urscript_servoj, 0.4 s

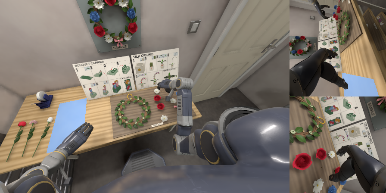R joints 16 13 1 105 18 -81 -54, 494 -280 140, 17 -27 -95, 83 55 0, 77, tips 15 0 124, 24 91 125, 6 93 125, -10 40 67, -21 39 60. L joints 13 -30 33 124 70 -72 -123, 324 290 135, 64 24 -73, -44 89 -9, 96, tips 15 12 123, 21 -106 124, 4 -106 125, -13 -107 122, -28 -104 102. Torso joints 708. Base. Head -15 55. Camera 101 -19 709, 55 -15 -82, -26 -97 0
servoj([0.2873, 0.2297, 0.0096, 1.8344, 0.3061, -1.4212, -0.9344]) # right
rq_move(50) # right
set_thumb([0.015, 0.000, 0.124]) # right
set_index([0.024, 0.091, 0.125]) # right
set_middle([0.006, 0.093, 0.125]) # right
set_ring([-0.010, 0.040, 0.067]) # right
set_little([-0.021, 0.039, 0.060]) # right
servoj([0.2294, -0.5317, 0.5725, 2.1597, 1.2156, -1.2604, -2.1389]) # left
rq_move(0) # left
set_thumb([0.015, 0.012, 0.123]) # left
set_index([0.021, -0.106, 0.124]) # left
set_middle([0.004, -0.106, 0.125]) # left
set_ring([-0.013, -0.107, 0.122]) # left
set_little([-0.028, -0.104, 0.102]) # left
set_torso([0.708])
set_base([0.000, 0.000, 0.0000])
set_head([-0.2628, 0.9597])

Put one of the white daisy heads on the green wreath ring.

servoj([0.1245, 0.2455, -0.0900, 1.6584, -0.1407, -1.1027, -0.5842]) # right
rq_move(86) # right
set_thumb([0.015, 0.007, 0.125]) # right
set_index([0.024, 0.089, 0.126]) # right
set_middle([0.006, 0.089, 0.125]) # right
set_ring([-0.010, 0.040, 0.065]) # right
set_little([-0.021, 0.039, 0.059]) # right
set_base([0.000, 0.000, 0.0002])
